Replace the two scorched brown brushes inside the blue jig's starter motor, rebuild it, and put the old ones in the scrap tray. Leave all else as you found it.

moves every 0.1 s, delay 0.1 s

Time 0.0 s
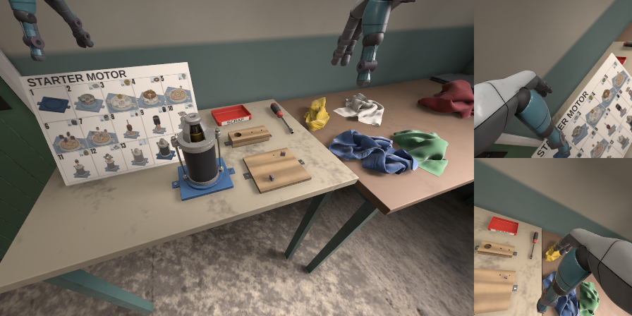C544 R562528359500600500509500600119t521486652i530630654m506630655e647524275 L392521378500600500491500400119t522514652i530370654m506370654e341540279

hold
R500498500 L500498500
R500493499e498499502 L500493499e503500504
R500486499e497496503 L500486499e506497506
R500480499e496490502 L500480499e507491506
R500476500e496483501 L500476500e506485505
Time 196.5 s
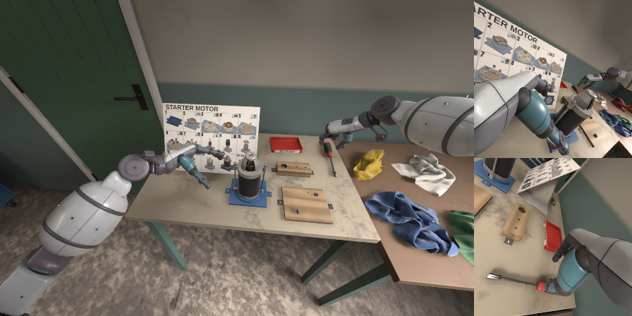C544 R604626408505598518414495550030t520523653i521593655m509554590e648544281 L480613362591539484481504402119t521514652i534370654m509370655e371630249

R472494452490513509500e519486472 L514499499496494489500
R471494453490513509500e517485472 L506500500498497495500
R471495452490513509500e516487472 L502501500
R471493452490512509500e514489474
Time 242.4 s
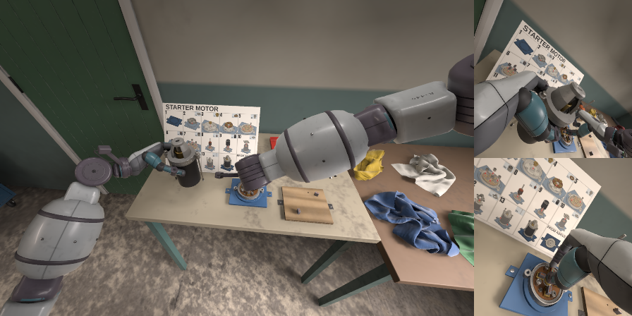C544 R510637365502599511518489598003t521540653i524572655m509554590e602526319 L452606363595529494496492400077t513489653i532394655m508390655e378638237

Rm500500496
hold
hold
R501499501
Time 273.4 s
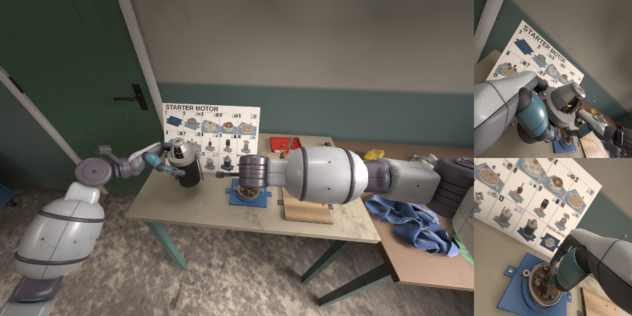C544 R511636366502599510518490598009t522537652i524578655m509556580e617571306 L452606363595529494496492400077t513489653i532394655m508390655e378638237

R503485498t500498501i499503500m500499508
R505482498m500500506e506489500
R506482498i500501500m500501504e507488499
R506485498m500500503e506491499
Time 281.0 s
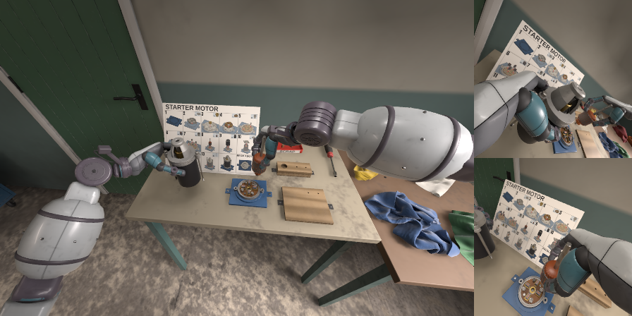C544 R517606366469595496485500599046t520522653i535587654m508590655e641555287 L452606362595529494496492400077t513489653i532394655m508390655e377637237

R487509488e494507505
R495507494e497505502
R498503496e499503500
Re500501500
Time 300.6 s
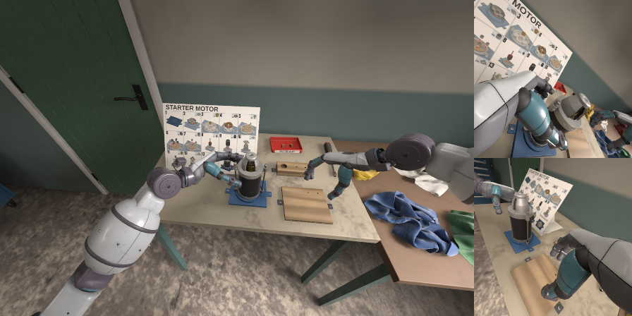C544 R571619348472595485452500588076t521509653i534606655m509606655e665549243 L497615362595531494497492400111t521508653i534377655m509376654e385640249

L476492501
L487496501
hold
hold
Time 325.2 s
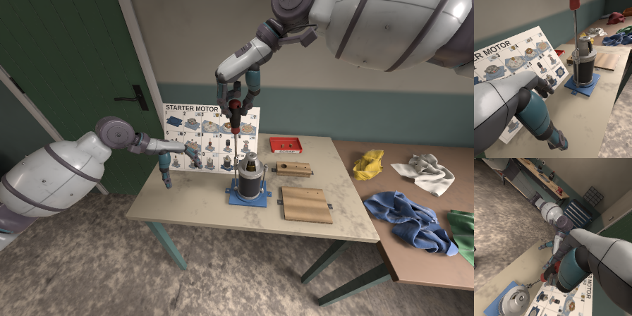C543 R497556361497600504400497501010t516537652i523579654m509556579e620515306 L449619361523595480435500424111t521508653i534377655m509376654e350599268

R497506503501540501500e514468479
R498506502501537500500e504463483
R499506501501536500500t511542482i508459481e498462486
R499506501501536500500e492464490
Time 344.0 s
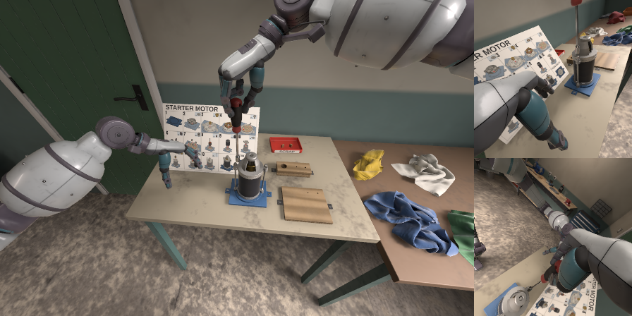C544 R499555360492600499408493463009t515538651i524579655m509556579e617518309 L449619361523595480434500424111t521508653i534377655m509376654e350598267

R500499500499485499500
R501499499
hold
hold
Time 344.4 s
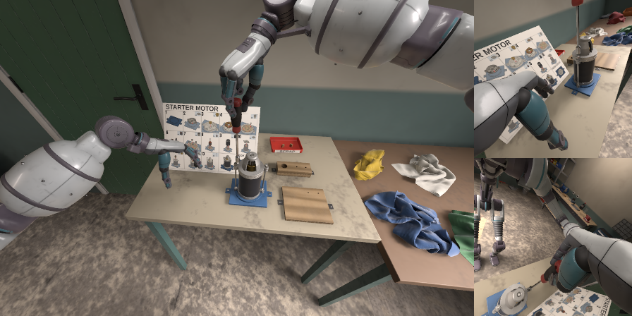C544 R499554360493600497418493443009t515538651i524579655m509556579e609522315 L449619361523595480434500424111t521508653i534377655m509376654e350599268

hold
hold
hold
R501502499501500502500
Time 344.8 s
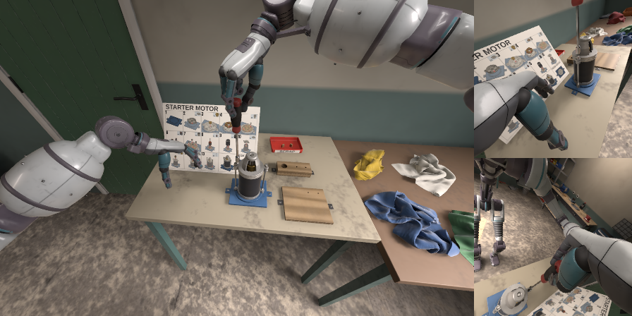C544 R499554360494600497418493443009t515538651i524579655m509556579e609522315 L449619361523595480435500424111t521508653i534377655m509376654e350599267

R502505500501500503500e506504497
R502509500e506505497
R500509500500504501500e506503497
R498507500500522500500e523497485
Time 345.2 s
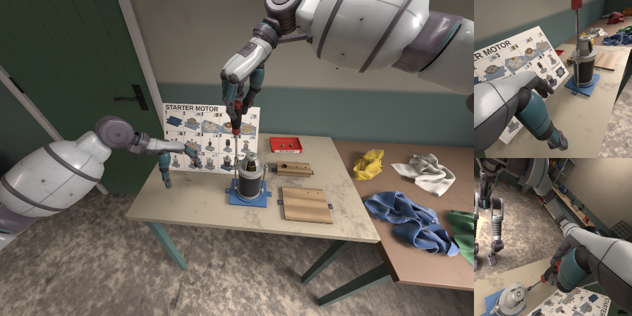C544 R499556360491600498417491445009t514538651i524579655m509556579e611523314 L449619361523595480435500424111t521508653i534377655m509376654e350599268

R497506499500542500500e537487473
R498506499501549500500e539479468
R499506499501545501500e532472469
R498506500501541501500e521465473
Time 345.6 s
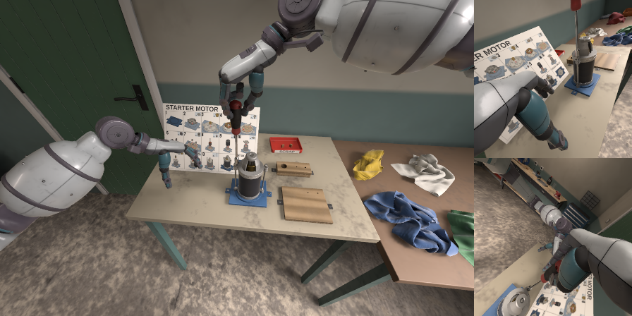C543 R498557360492600503400492501009t513539651i524579655m509556579e623515304 L449619361523595480434500424111t521508653i534377655m509376654e350599268

R496506502501538501500e512462477
R496506502501535500500e504462482
R498506501501533500500e497461485
R498506501501532500500e491459488
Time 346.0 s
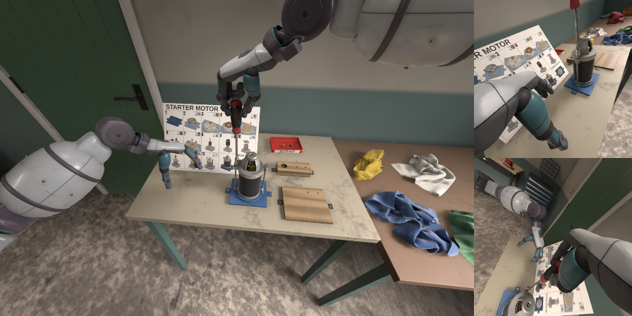C544 R497557360494600507413491548008t513539651i524579655m509556579e626499296 L449619361523595480435500424111t521508653i534377655m509376654e350599268

R498506502501532500500e487467494
R498506503500532500500e486486504
R497506503500533500500e489507514
R498506504501536499500e482511521
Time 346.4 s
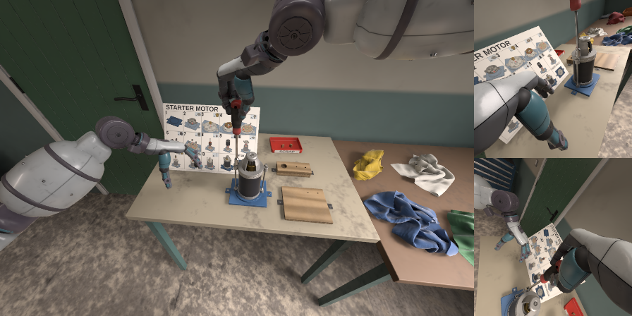C543 R496557361496600508438491578008t513539651i524579655m509556579e622491295 L449619361523595480434500424111t521508653i534377655m509376654e350599268

R497506505501542499500e468496523
R496506505501547499500e453480523
R495505505501553499500e439472524
R497505505501557498500e428474525
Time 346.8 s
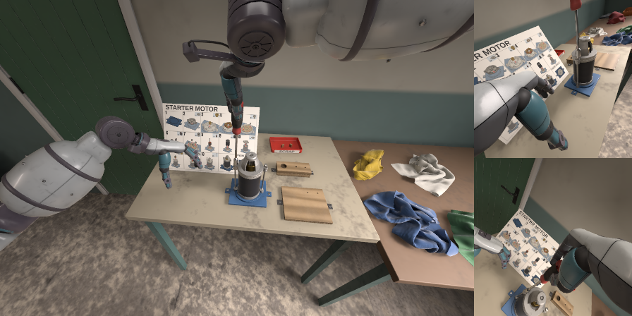C544 R495557362502600508502492600008t512539651i524579655m509556579e605487305 L449619361523595480434500424111t521508653i534377655m509376654e350599268

R498505506501560498500e424479524
R500505507501561498500e425488523
R501505506501561498500e426486516
R502506505500561497500e425479506
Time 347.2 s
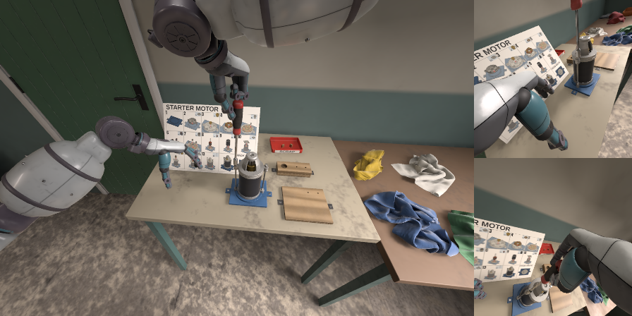C544 R495558364506600504569493572008t511539651i524579655m509556579e584481312 L449619361523595480434500424111t521508653i534377655m509376654e351599268

R502505504500561497500e432483502
R502505504500559498500e448500507
R503505504500550498500e468511510
R504505503500539498500e481513509
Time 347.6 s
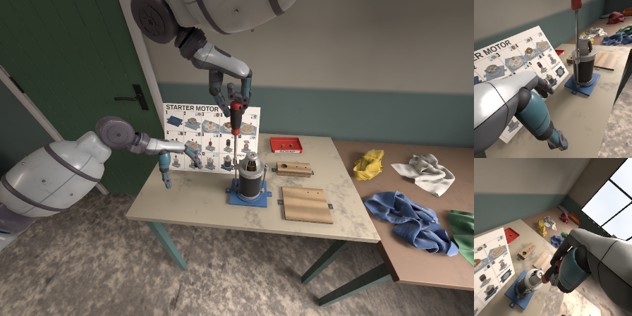C544 R496558365508600496599492491008t511539651i524579655m509556579e557477315 L449619361523595480435500424111t521508653i534377655m509376654e351599268

R504505501500531499500e486507505
R503505500500528500500e475487493
R501505500500520500500e474481489
R499504501e483489493
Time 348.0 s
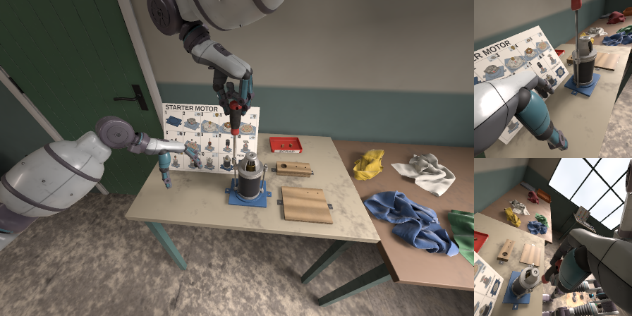C544 R497558365506600493589491454008t511539651i524579655m509556579e549473313 L449619361523595480434500424111t521508653i534377655m509376654e350599268

R499498501e496498499
R501491502500499500500t515539484
R501489501500482500500
R498491499500459500500
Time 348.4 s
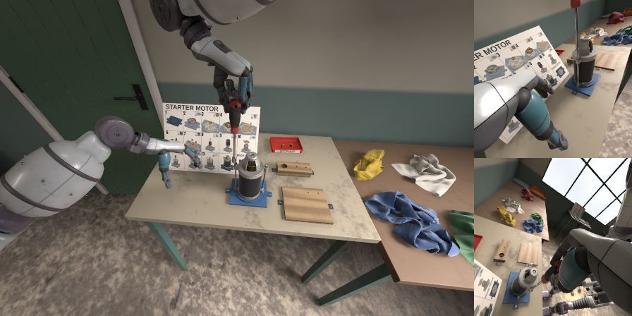C544 R497555365506600493589491455008t512539651i524579655m509556579e548472311 L449619361523595480435500424111t521508653i534377655m509376654e350599267

R495496496500445500500
R496498495500442500500
R498500496500441500500
R499500497500440500500
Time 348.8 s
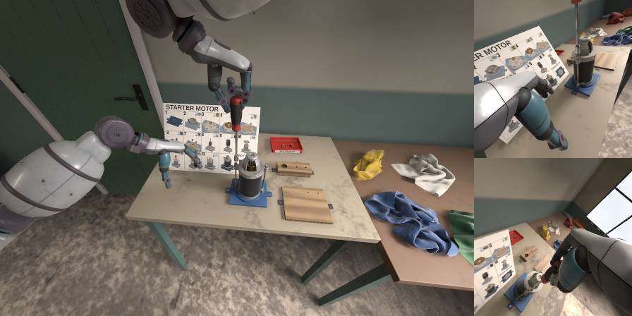C544 R496554365510600499596491527009t513538651i524579655m509556579e557467308 L449619361524595480435500424111t521508653i534377655m509376654e351599268

R500500497500439500500e561494483
R500500495500439501500
R501500493500439501500e577512482
R502500493500440501500e581522482
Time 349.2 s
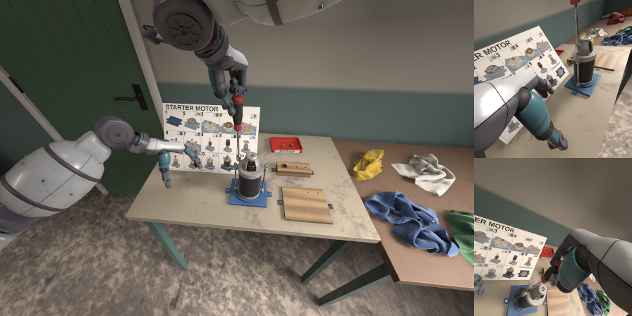C544 R495554363507600507533491594009t513538651i524579655m509556579e586466300 L449619361524595480435500424111t521508653i534377655m509376654e350599267

R503501495500443502500e576529482
R504501497499448502500e568535485
R504501497499453502500e556536487
R503500498500459502500e544533490
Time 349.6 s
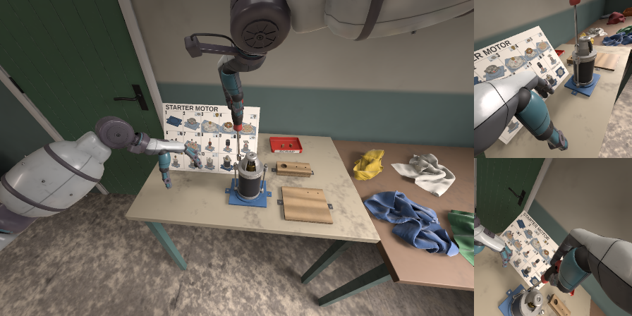C544 R495554361501600509461492592009t513538651i524579655m509556579e612478294 L449619361523595480435500424111t521508653i534377655m509376654e350599267

R502500498500464502500
R502499499500467501500
R503501499499467501500
R503501499499467501500
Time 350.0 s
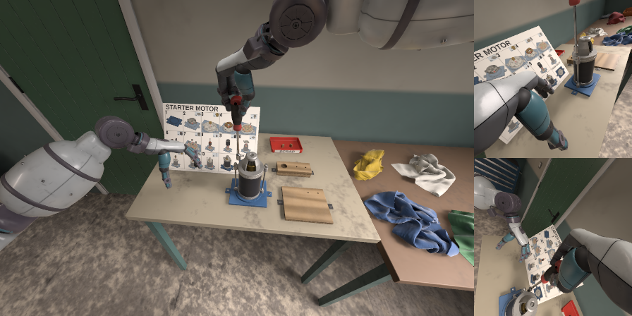C544 R496554361497600509427491567009t513538651i524579655m509556579e621487293 L449619361523595480435500424111t521508653i534377655m509376654e350599268

R504501500499467501500e512541511
R503501500499467501500e505539514
R503501500498465501500
R502502500498462500500
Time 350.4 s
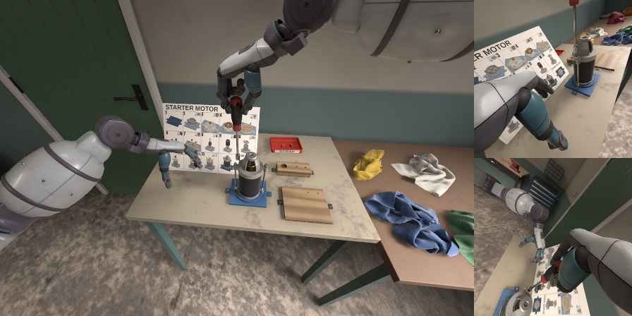C544 R497554360493600507404491528009t513538651i524579655m509556579e626502296 L449619361523595480435500424111t521508653i534377655m509376654e350598267

R502500501499460500500e484537525
R503500502499455500500
R503500501498448500500e459526535
R501501501498457500500
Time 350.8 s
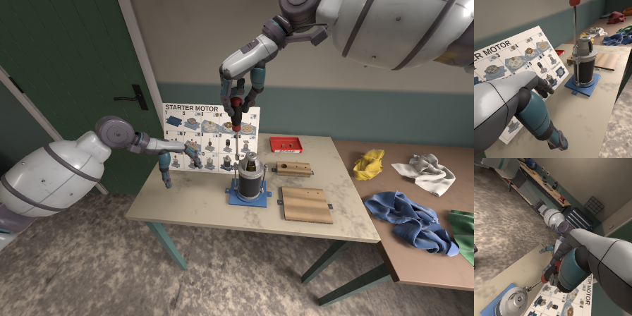C544 R499554360490600501409491461009t513538651i524579655m509556579e615520310 L449619361523595480434500424111t521508653i534377655m509376654e350599268

R499500501499477500500
hold
hold
hold
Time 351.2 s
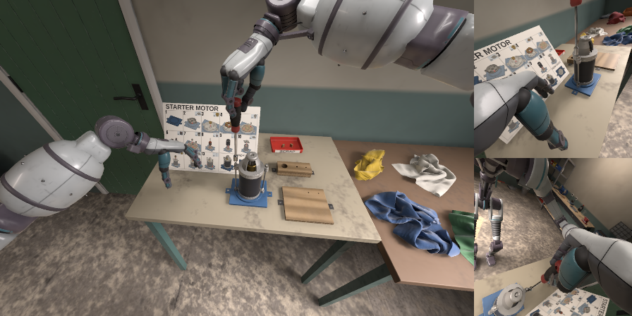C544 R499554360490599498418491443009t513538651i524579655m509556579e610522314 L449619361523595480434500424111t521508653i534377655m509376654e351599267

hold
hold
hold
hold
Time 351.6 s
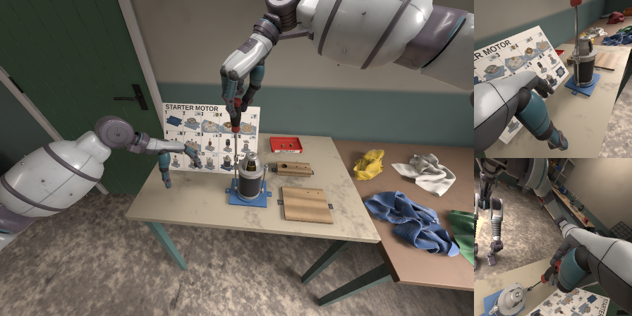C544 R499554360490600498418491443009t513538651i524579655m509556579e610522314 L449619361523595480435500424111t521508653i534377655m509376654e350599267

R501502500499500498500
R500505500499500497500
R499508500
R499508500500504499500
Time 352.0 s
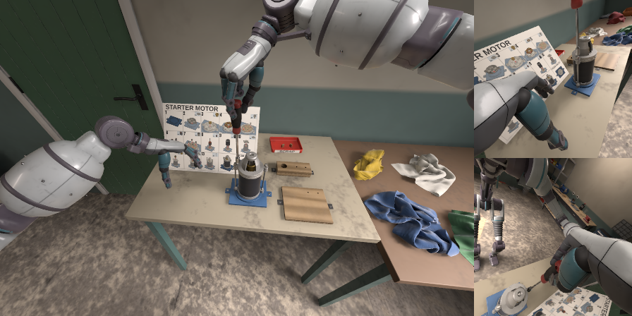C544 R499556360493600497418492443009t513538651i524579655m509556579e609522315 L449619361523595480435500424111t521508653i534377655m509376654e350599268

R499506500501523499500e522493485
R498506499501542499500e538484472
R499506499501549500500e540476467
R499506499500546501500e532473470
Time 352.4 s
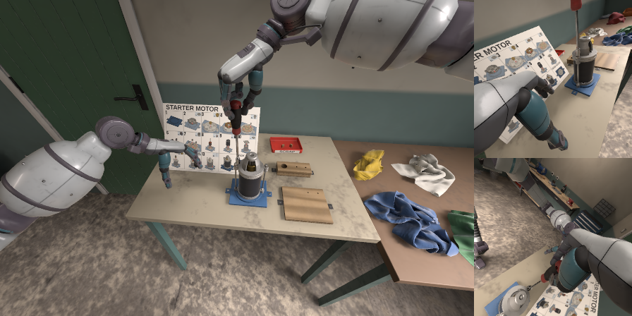C544 R498557361494600500401494486009t513538651i524579654m509556579e619516307 L449619361523595480434500424111t521508653i534377655m509376654e350599268

R497506501501542501500e522465472
R496506502501538501500e513462476
R497506501501535501500t512540483e504460480
R498506501501533500500e497458483
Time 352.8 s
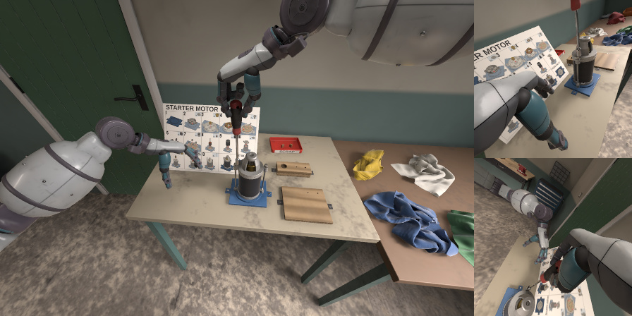C544 R497557361494600504408493539009t513538651i524579655m509556579e625501297 L449620361523595480434500424111t521508653i534377655m509376654e350599268

R498506501501532500500e491458486
R498506501501532500500e487465491
R498506502501532500500e488485501
R498506503501533499500e489506513
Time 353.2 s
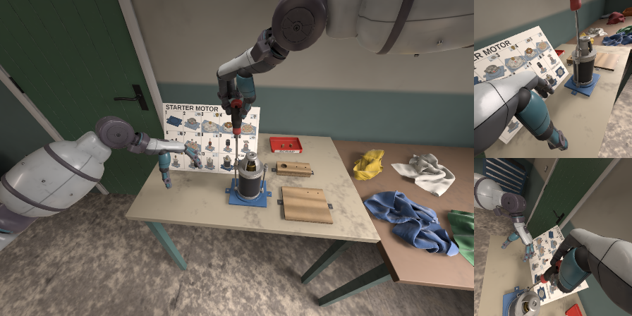C544 R496557361496600506434493575008t512539651i524579655m509556579e621487294 L449619361523595480435500424111t521508653i534377655m509376654e350599268

R498506504500536499500e485516522
R497506504501542500500
R496506504501548500500
R496506504501553499500e440474523
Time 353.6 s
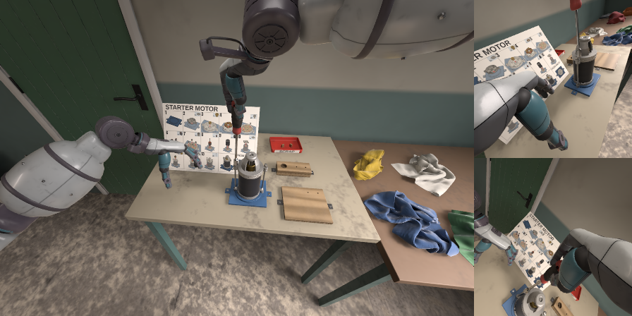C544 R495557362499600507485493599008t511539651i524579655m509556579e610487302 L449619361523595480434500424111t521508653i534377655m509376654e350599268

R496506505501558498500e430473524
R498505505501560498500e426478523
R499505506501561498500e423479518
R501505506500561498500e428486515
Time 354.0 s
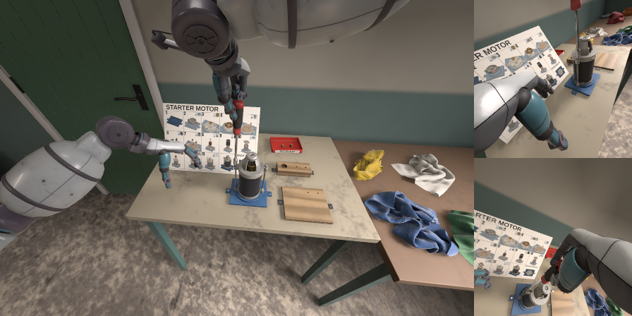C544 R495557364504600504562494578008t511539651i524579655m509556579e584478310 L449619361523595480434500424111t521508653i534377655m509376654e351599268

R502506504500561498500e434494513
R503506503500560498500e440494508
R503505503500558498500e450501508
R502505503500547498500e467508509
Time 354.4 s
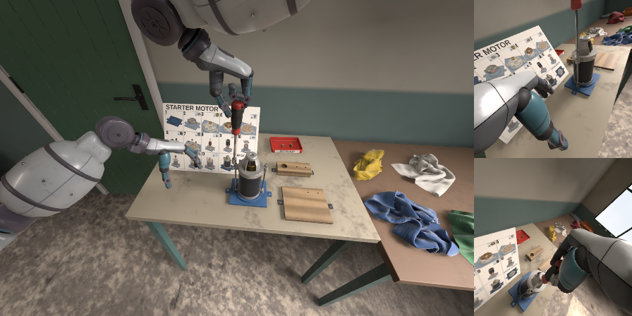C544 R496558365506600499600494506008t511539651i524579655m509556579e561475313 L449619361523595480434500424111t521508653i534377655m509376654e351599268

R502505502499535499500e481512509
R502505501499527499500e488509506
R502506500499526499500e477491495
R501505500500522500500e468475485
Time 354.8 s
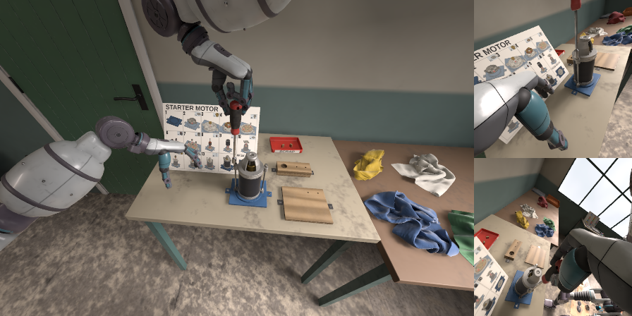C544 R496558365506600495593493463008t510539651i524579654m509556579e553476314 L449619361523595480434500424111t521508653i534377655m509376654e350599267

R499505500501513500500e476479487
R499502500
R501495501
R502490502499491500500
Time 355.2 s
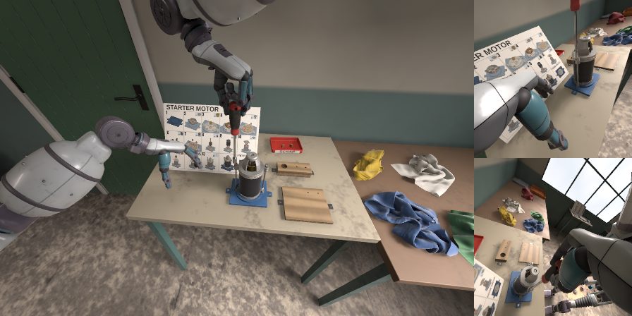C544 R497558365506600496588493453008t511539651i525579654m509556579e548471311 L449619361523595480435500424111t521508653i534377655m509376654e351599268

R499489500499470501500
R496493497500450500500
R496497496501441500500
R497499496500440500500e544491490
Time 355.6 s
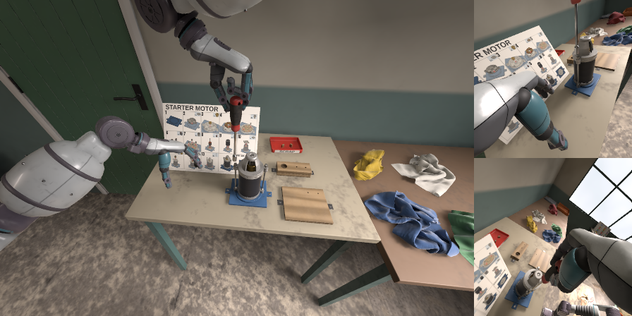C544 R496555365508600499599493509008t511539651i525579655m509556579e555465307 L449619361524595480434500424111t521508653i534377655m509376654e351599268

R499500497500440500500e559501493
R500502497500440501500
R501502496500439501500e570506486
R500500495500439501500e573509482
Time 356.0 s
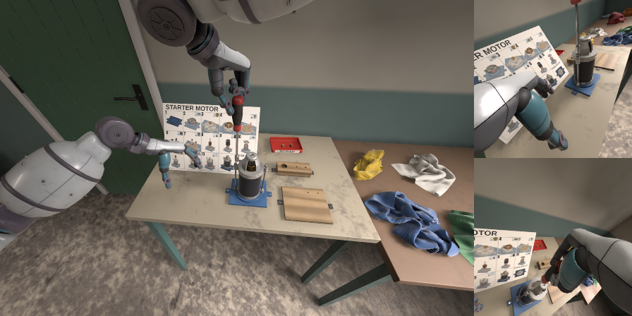C544 R495555364507600504568493573008t511539651i525579655m509556579e571466304 L449619361524595480435500424111t521508653i534377655m509376654e350599267

R501499494500439501500e577520482
R502500494499442501500e577530484
R504501496499447502500e568534485
R504502497499452502500e557535487
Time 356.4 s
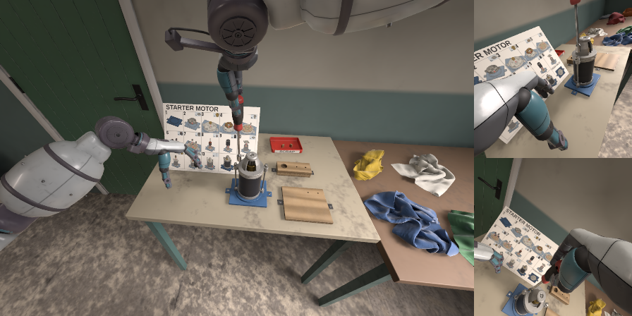C544 R495554362503600507492493599008t511539651i525579655m509556579e600472298 L449619361524595480435500424111t521508653i534377655m509376654e350599268

R503501498499458502500e546534490
R502500498500462502500
R502500498499465502500
R503501499499466501500e522532501
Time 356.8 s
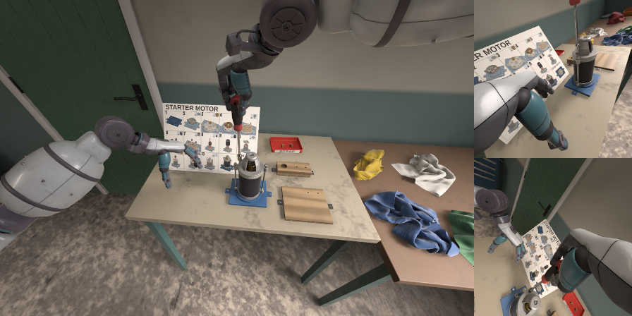C544 R496554361498600507434493575008t511539651i525579655m509556579e621488294 L449619361523595480435500424111t521508653i534377655m509376654e350599268

R503501500499467501500
R503501500499467501500
R503501500498466501500
R503501500498465501500e499541518
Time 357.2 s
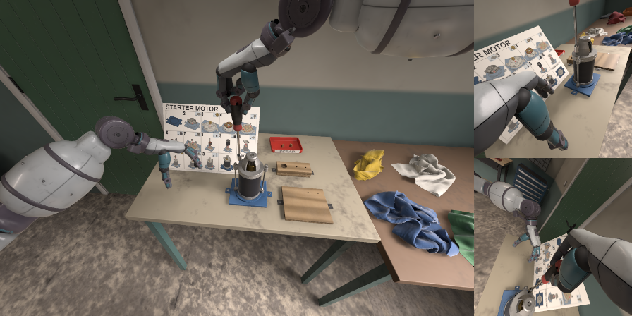C544 R497554360495600505407493537008t511539651i525579655m509556579e625503298 L449619361523595480435500424111t521508653i534377655m509376654e350599267

R503501500498462501500
R502500500499459501500e482534525
R502503500498455500500
R503501502499449500500e461528534
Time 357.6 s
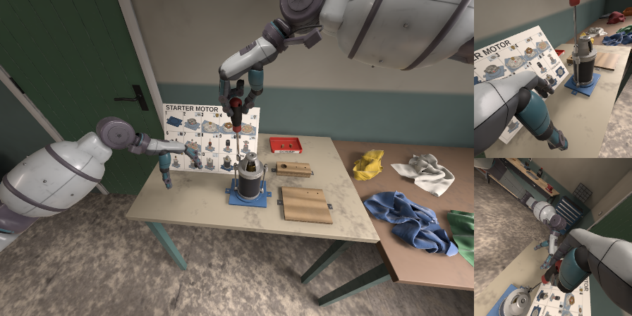C544 R498555360493600501402493482008t511539651i525579655m509556579e619517307 L449620361523595480434500424111t521508653i534377655m509376654e350599268

R502500502498454500500
R500500501498473500500
R499499499499491499500
R501498498
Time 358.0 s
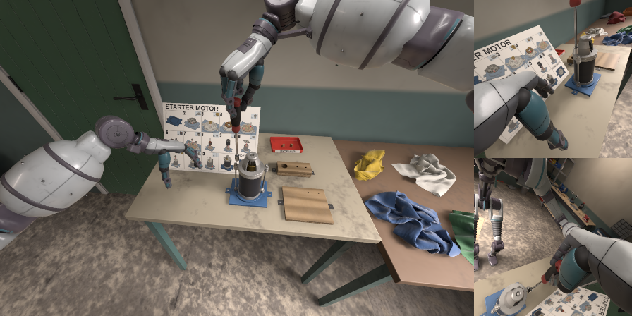C544 R499555360493600497418492443008t511539651i525579655m509556579e609522314 L449619361523595480435500424111t521508653i534377655m509376654e351598267

hold
hold
hold
hold
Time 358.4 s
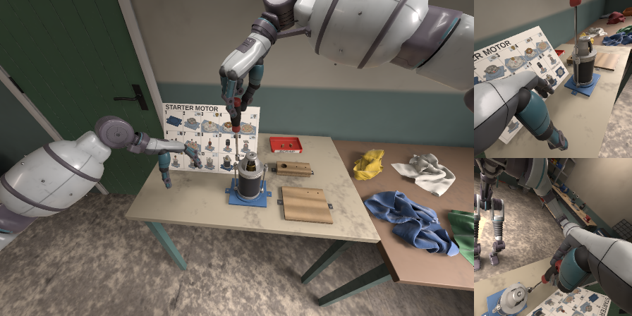C544 R499554360493600497418493443008t511539651i525579655m509556579e609522315 L449619361523595480435500424111t521508653i534377655m509376654e350599267

hold
R502502499499500502500e502501499
R503506499498500503500
R502509500
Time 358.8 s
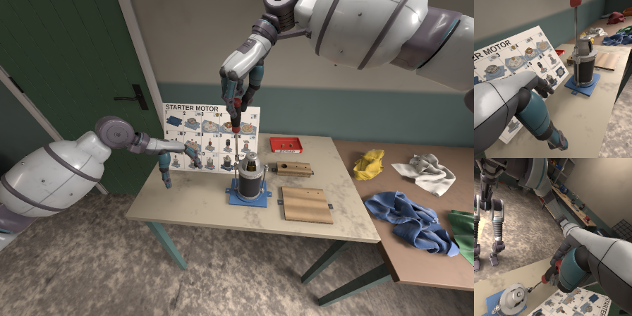C544 R500556360491600496418490443008t511539651i525579655m509556579e610523315 L449619361523595480434500424111t521508653i534377655m509376654e350599268

R500510500500504501500
R498506500501522500500e523496485
R498506498500542500500e540485471
R499506498500549500500e542478466
